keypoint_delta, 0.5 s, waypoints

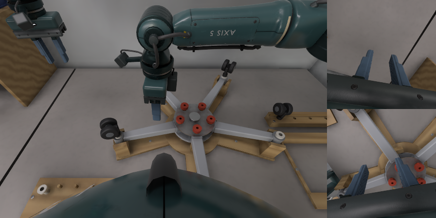R -15 321 284, -1 100 0, 9 0 100, 54. L -329 256 430, 0 100 0, -99 0 -15, 33. Base. Head 0 49. Camera 528, 0 76 66, 100 0 0

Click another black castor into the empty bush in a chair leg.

R692502542462500515540501484 L500500500 B500500500
